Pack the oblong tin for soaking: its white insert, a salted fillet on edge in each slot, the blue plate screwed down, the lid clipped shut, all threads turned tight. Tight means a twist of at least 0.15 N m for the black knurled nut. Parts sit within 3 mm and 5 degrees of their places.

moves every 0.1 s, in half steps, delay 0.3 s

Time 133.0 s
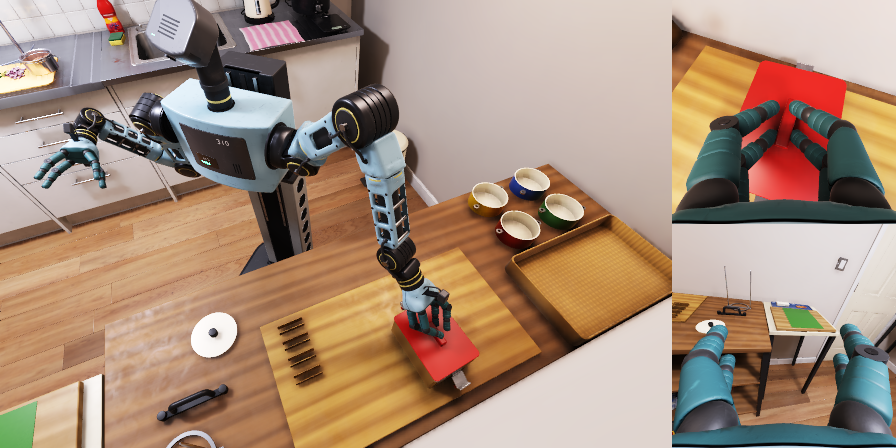C551 R320652411516514402404480482112t519434631i519566631m481566631r481434631e365697479 L557691322548572449427500431009t519513631i519488631m481486632r481514631e510583378

Lm500504498r500497499
Lt500495500i500505500m500503499r500499500
Lt500495500i500506500m500502499
L496498506t500493497i500511495m500514495r500486495
L493498509500496500500t500483489i500526483m500531483r500470483e501498506
L489498514500492500500t500480486i500531477m500536478r500465478e504496509
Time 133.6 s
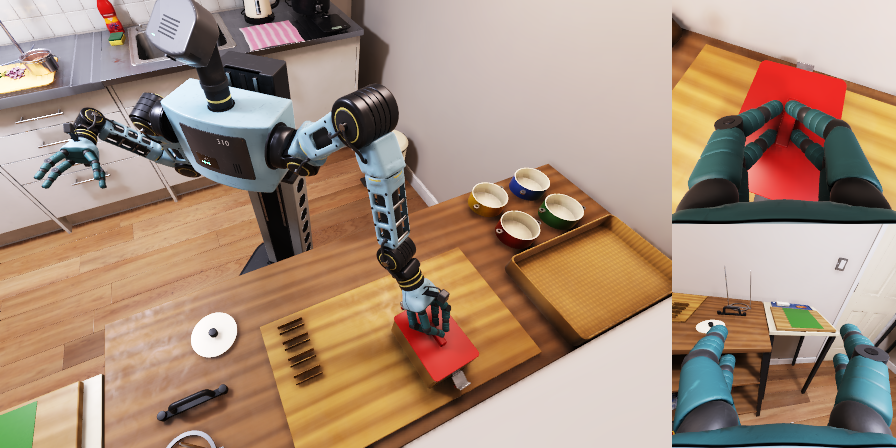C551 R320652411516514402404480482112t519434631i519566631m481566631r481434631e365697479 L557691322548572450428500431000t519508631i519492631m481485632r481515632e510583378

L484498518500490500500t500487492i500521486m500527485r500474486e503494512
L481498521500488500500t500494497i500511493m500518492r500483493e503494512
L480498524500488500500t500501500i500501499m500508497r500493498e502494510
L481498521501488502500t500502500i500499499m500507497r500495498e502494510
L486498517m500507497e501496506
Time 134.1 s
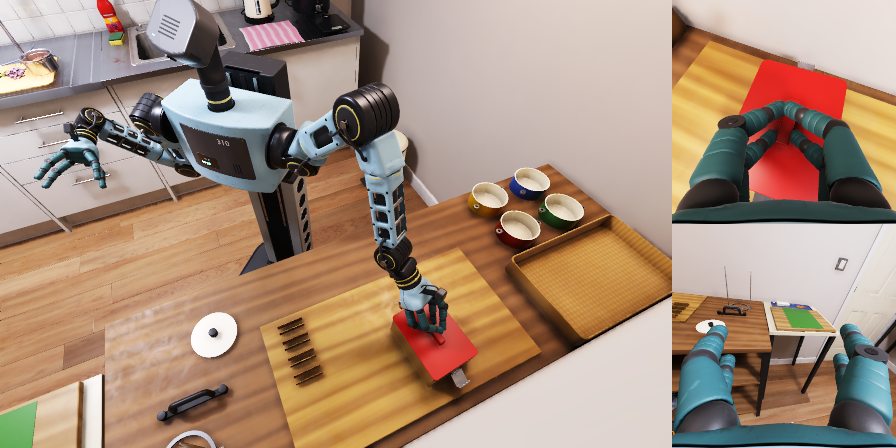C551 R320652411516514402404480482112t519434631i519566631m481566631r481434631e365697479 L556691324550572452431500428000t519505629i519495630m481486632r481513631e511582379

Le500498504
L494498507500498500500t500495498i500508496m500516494r500486494
Lt500483490i500525483m500533480r500468481
Lt500474481i500537467m500545464r500456465
Lt500479486i500531475m500541471r500461472
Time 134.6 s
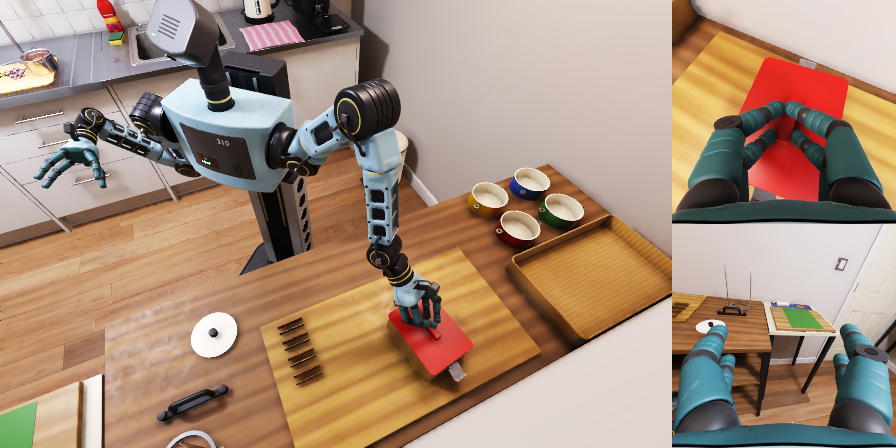C551 R320652411516514402404480482112t519434631i519566631m481566631r481434631e365697479 L553691327553572455435500424000t519508630i519493629m481485632r481515632e511582381

Lt500486491i500523484m500534479r500468481
Lt500492495i500515490m500526486r500477488
Lt500498499i500506497m500517493r500485494
Lt500504502i500496502m500507498r500495499
Lt500504502i500495502
Li500496501m500507497
Lt500496498i500506496m500516493r500486494
Lt500482490i500525483m500533480r500468481
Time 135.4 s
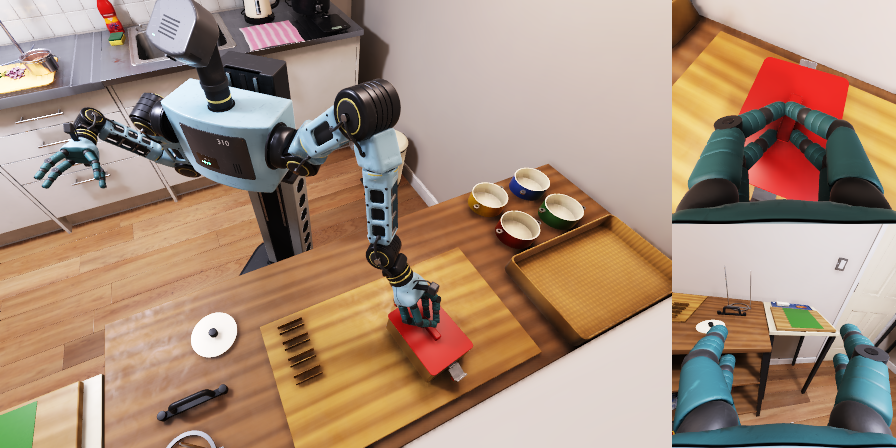C551 R320652411516514402404480482112t519434631i519566631m481566631r481434631e365697479 L553691327553572455435500424000t519508629i519494629m481485632r481514631e511582381

Lt500472481i500537468m500545464r500456465
Lt500475482i500535469m500546462r500455464
Li500533470r500456464
Lt500482487i500527477m500541470r500462472
Lt500487492i500520486m500534479r500468481
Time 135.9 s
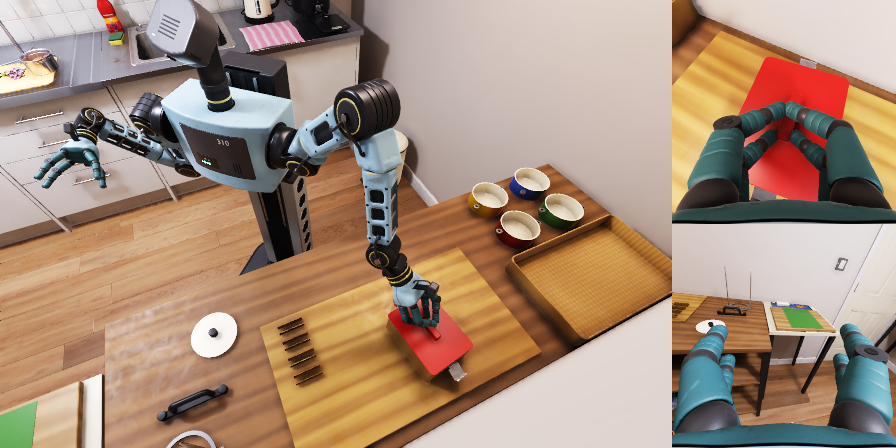C551 R320652411516514402404480482112t519434631i519566631m481566631r481434631e365697479 L553691327553572455435500424000t519506627i519496626m481486632r481512630e511582381

Lt500493496i500512492m500527486r500476488
Lt500499499i500503498m500518492r500485493
Lt500505502i500493503m500508497r500495498
Lt500506502i500493503m500507497
Lt500505502
Lt500490495i500514492m500525487r500477489
Lt500477487i500532477m500540473r500462475
Lt500471481i500538467m500547462r500455464
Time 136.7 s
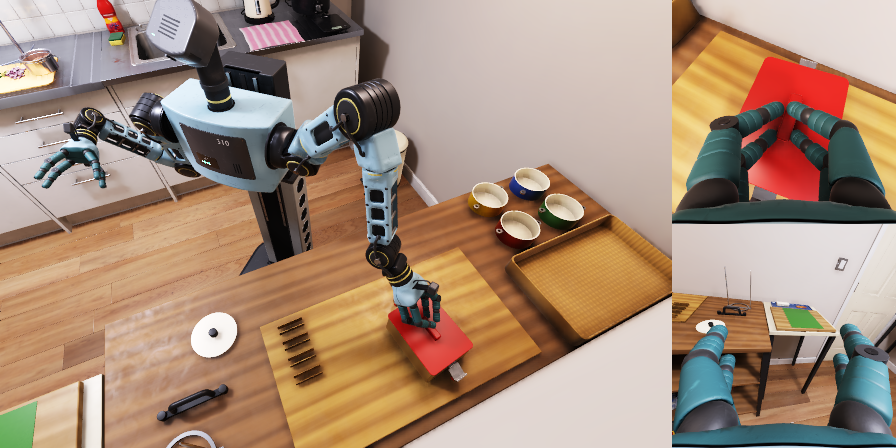C551 R320652411516514402404480482112t519434631i519566631m481566631r481434631e365697479 L553691327553572455435500424005t519512629i519490629m481485632r481514631e511582381

Lt500478486i500530475m500544466r500458468
Lt500484491i500523483m500538475r500465477
Lt500490495i500515490m500531482r500472484
Lt500496498i500507496m500522489r500480491
Lt500502501i500498501m500513495r500490496
Lt500506503i500492504m500507498r500496499
hold
Lt500499500i500502499m500516494r500487495
Lt500483491i500523485m500533480r500469482
L498498501t500472481i500537468m500546464r500456466
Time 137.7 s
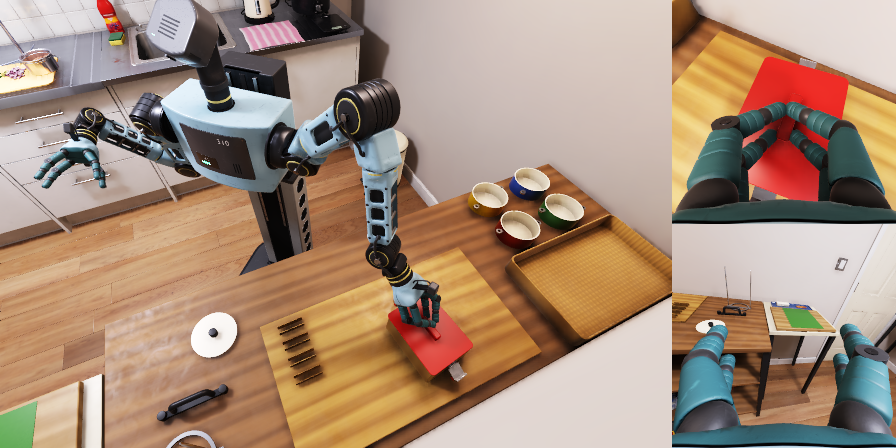C551 R320652411516514402404481482112t519434631i519566631m481566631r481434631e365697479 L553691327553572455435500424001t519510629i519493627m481485632r481514631e511582381

Lt500479486i500529476m500542469r500460471
Lt500497497i500508493m500524486r500478488e507500506
Lt500518503i500482504m500499497r500503498
Lt500525504i500471506m500489499r500513500
Lm500488499r500514500
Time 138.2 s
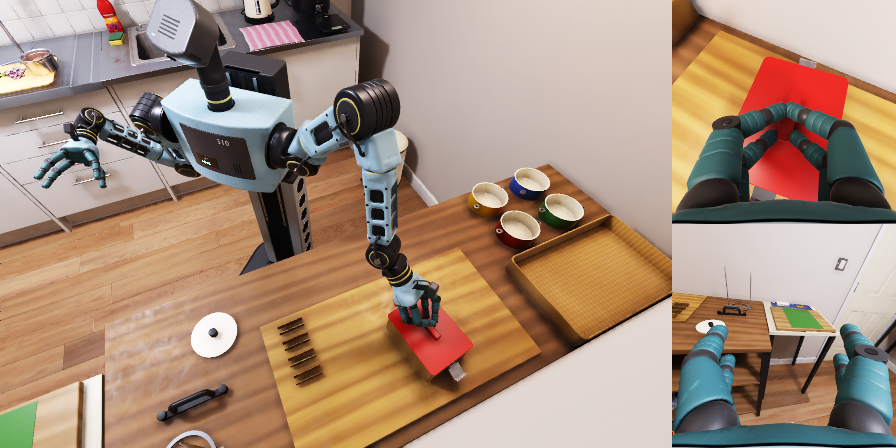C551 R320652411516514402404480482112t519434631i519566631m481566631r481434631e365697479 L553691327553572455435500424000t519506627i519497625m481486632r481512631e511582381

Lt500511502i500482504m500488500r500513501
Lt500502501i500494501m500495500r500505501
Lt500498500i500500501m500499500
Li500502500
Lt500498500r500499500
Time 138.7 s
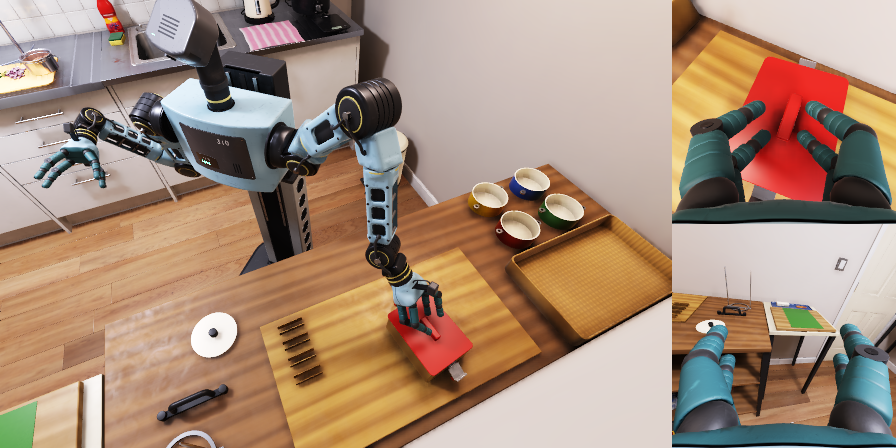C551 R320652411516514402404481482112t519434631i519566631m481566631r481434631e365697479 L553691327553572455435500424044t519530631i519471631m481474631r481526631e512582381

Lt500498500i500502500m500501500
Lt500498500i500502500
hold
Lt500499500
L499490503t500499500i500501500e502496510
L499476503i500501500e505488526
L501462502t500499500i500502500e514484546
L501452502t500499500i500501500e523484562
L501458502e523490558
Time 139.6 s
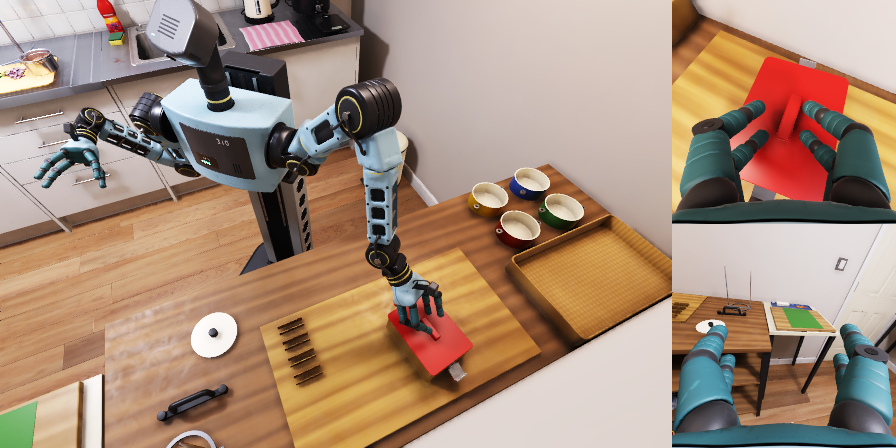C551 R320652411516514402404481482112t519434631i519566631m481566631r481434631e365697479 L553690327553572455435500424037t519526631i519474631m481475631r481526631e512581383

Le513494536
hold
hold
hold
hold
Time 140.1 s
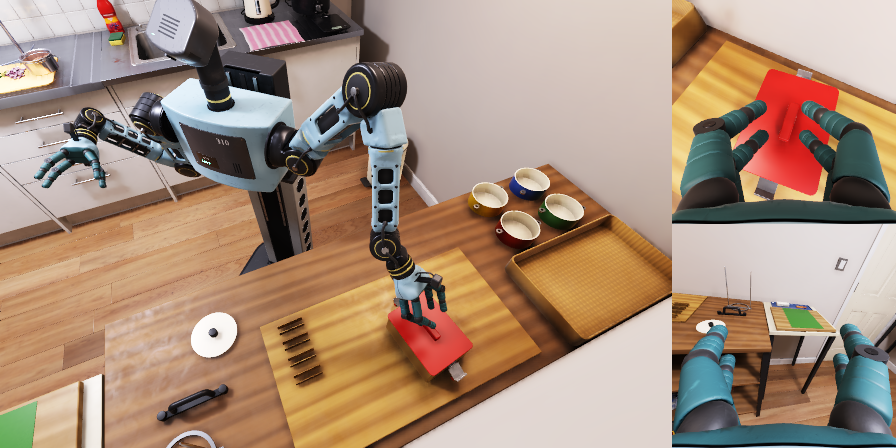C551 R320652411516514402404481482112t519434631i519566631m481566631r481434631e365697479 L553683327553572455435500424035t519525631i519475631m481475631r481526631e516579393

hold
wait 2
B499502500
B494506499
B487512499
B480519498
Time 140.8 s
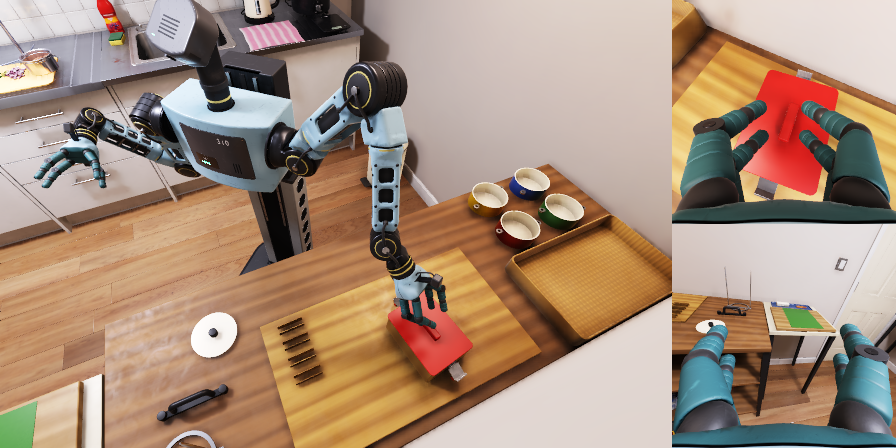C551 R320653411516514402404481482112t519434631i519566631m481566631r481434631e365697479 L553683327553572455435500424035t519525631i519475631m481475631r481526631e516579393

B474527497
B468533496
B463537496
B459541496
B455545495
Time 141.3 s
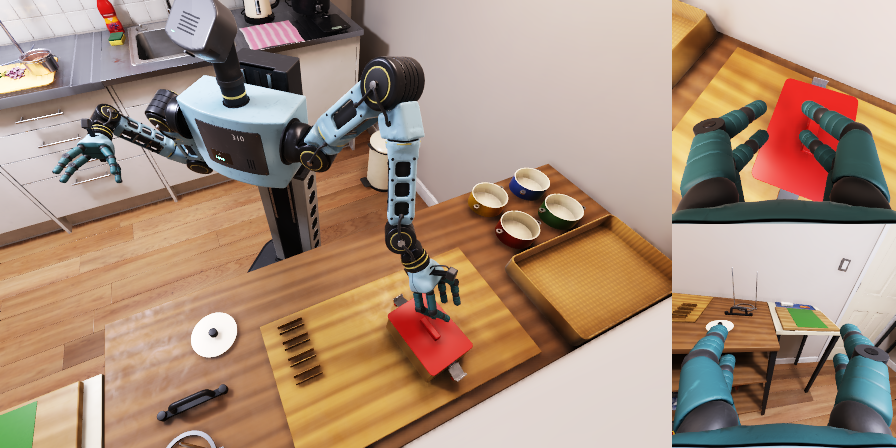C551 R333653419515514402403481483112t519434631i519566631m481566631r481434631e380697486 L566682333553572455435500424035t519525631i519475631m481475631r481526631e530579398

B453548495
B451550495
B450551495
B450551494
B451549494
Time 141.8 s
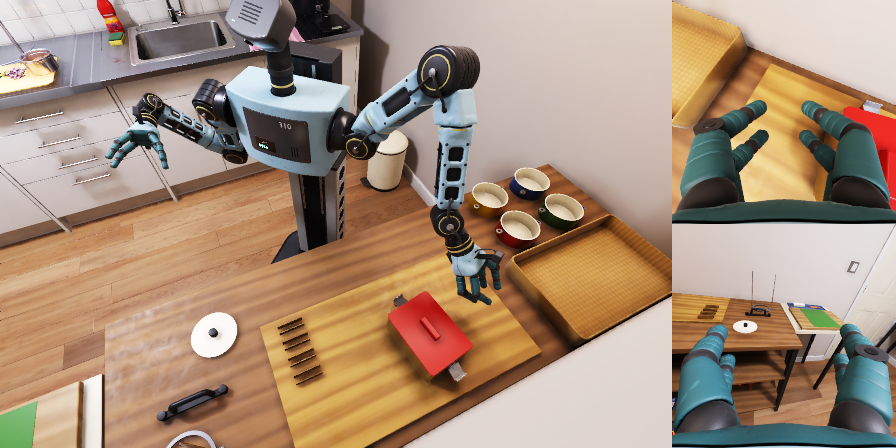C551 R364653434513514402403481484112t519434631i519566631m481566631r481434631e411697501 L595683344552572454433500425035t519525631i519475631m481475631r481526631e560579410

B453547495
L498498501 B456544495
B460541496
B465536496
B470531497
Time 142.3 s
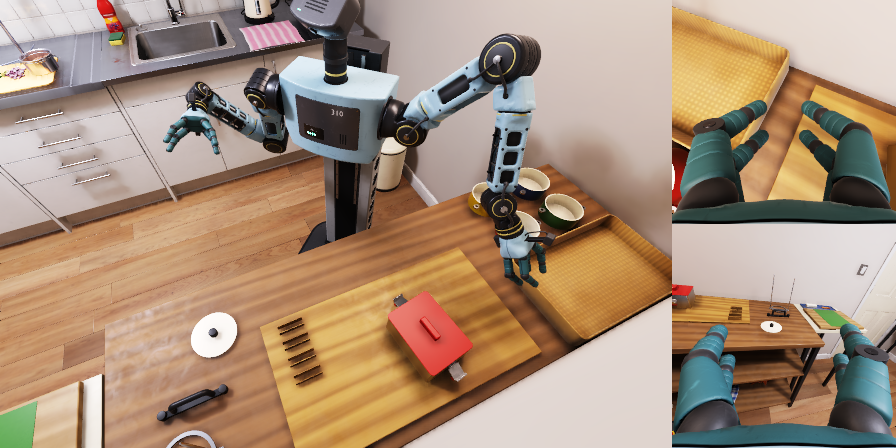C551 R398652449511514402403480486112t519434631i519566631m481566631r481434631e445697515 L627683355551572453432500427035t519525631i519475631m481475631r481526631e592579421

B476524497
B482518498
B488511499
hold
hold
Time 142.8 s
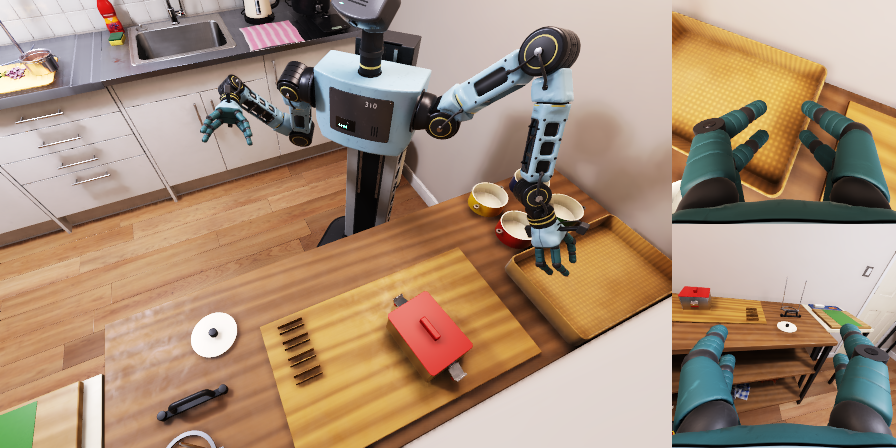C551 R417652458510514401403480487112t519434631i519566631m481566631r481434631e465697523 L645683361550572452431500428035t519525631i519475631m481475631r481526631e611579428

hold
hold
hold
hold
hold
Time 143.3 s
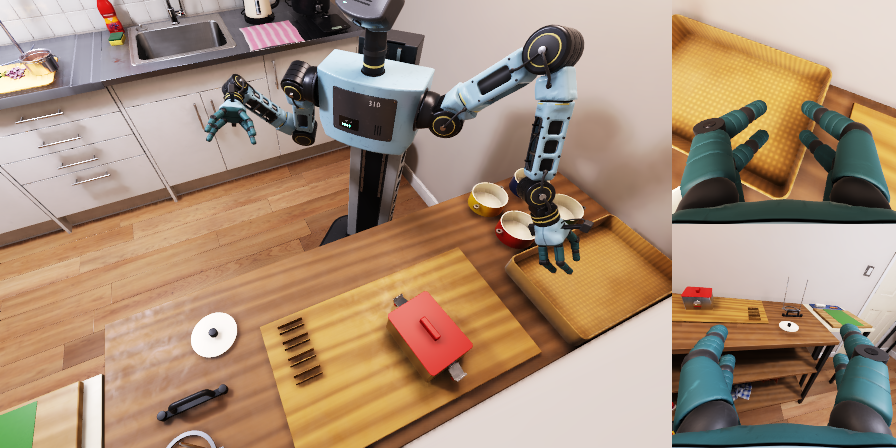C551 R418653458510514401403481487112t519434631i519566631m481566631r481434631e467697524 L646683361550572452431500428035t519525631i519475631m481475631r481526631e613579429

hold
hold
hold
R500498496498500494500
R497496484494498485500
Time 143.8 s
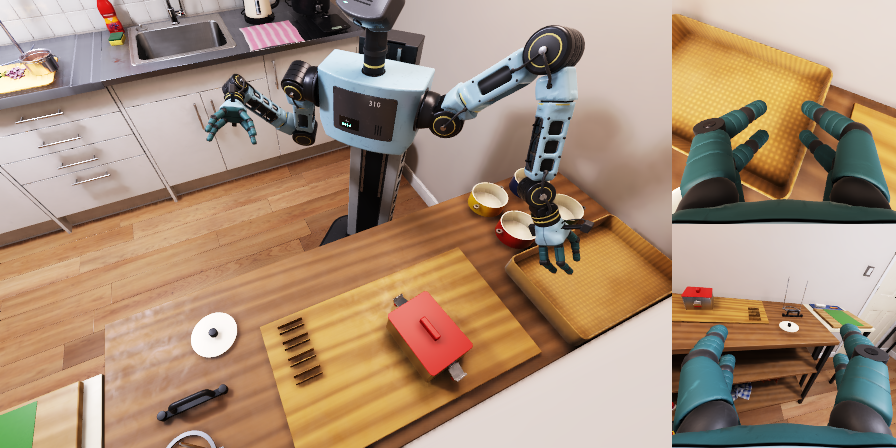C551 R418652459510514401403481487112t519434631i519566631m481566631r481434631e467697524 L646683361550572452431500428035t519525631i519475631m481475631r481526631e613579429

R495494469489494474500e491508475
R494490452483490461500e488512462
R496486436480486450500e485514450
R502482419480482439500e483514442
R509476400480476428500e481514432
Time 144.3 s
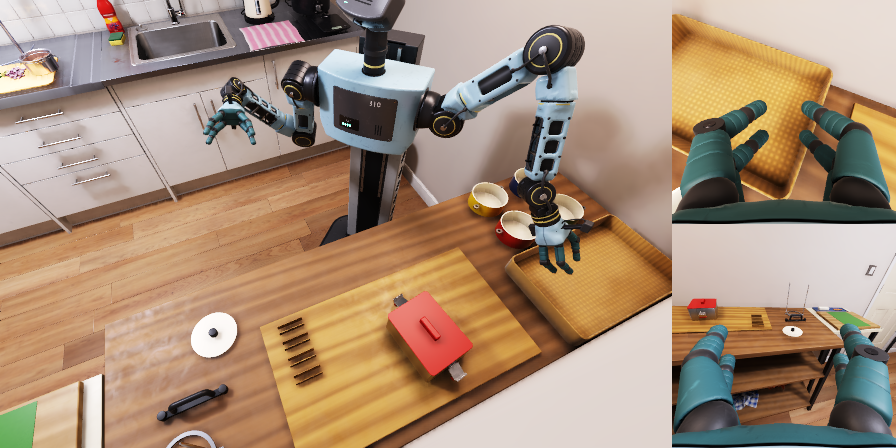C551 R418651454514507401401493485112t519434631i519566631m481566631r481434631e466698521 L646683361550572452431500428035t519525631i519475631m481475631r481526631e613579429

R519468383483468420500e481512421
R534460363487458414500e478506409
R556452347493448409500e477500403
R583442335501438408500e477494397
R615434328514430411500e477488392
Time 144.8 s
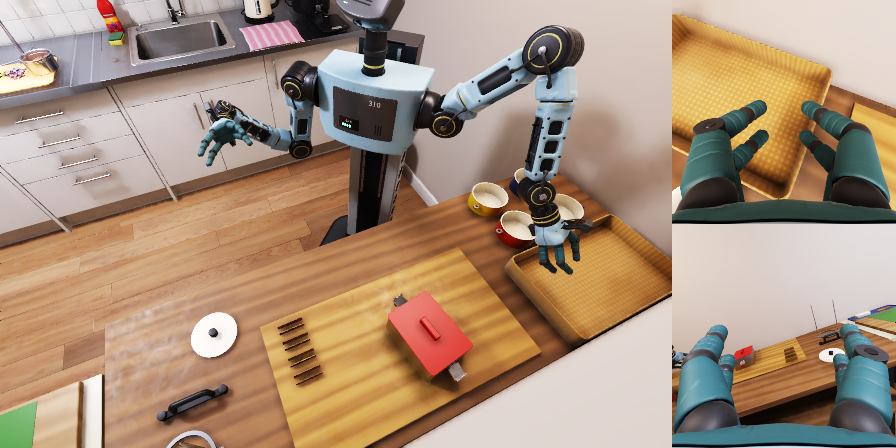C551 R421645431531481407417541463112t519434631i519566631m481566631r481434631e461701505 L646683361550572452431500428035t519525631i519475631m481475631r481526631e613579429

R648428329525424417500e478478390
R686426336538418427500e480468389
R720430350549416437500e483460390
R750444372560418452500e484452393
R771464395567426469500e484444398
